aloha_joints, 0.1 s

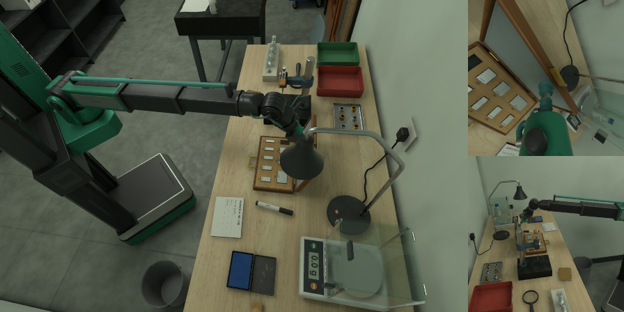R joints 55 97 216 191 6 -61 96, 643 -800 170, 42 -43 -80, 33 -75 58, 40. Torso joints 611. Camera 201 -1124 867, 25 51 -82, 81 -57 -10
[0.952, 1.699, 0.216, 0.191, 0.112, -1.061, 1.679, 1.00, 0.611]

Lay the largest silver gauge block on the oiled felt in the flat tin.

[0.957, 1.700, 0.213, 0.187, 0.104, -1.084, 1.663, 1.00, 0.611]
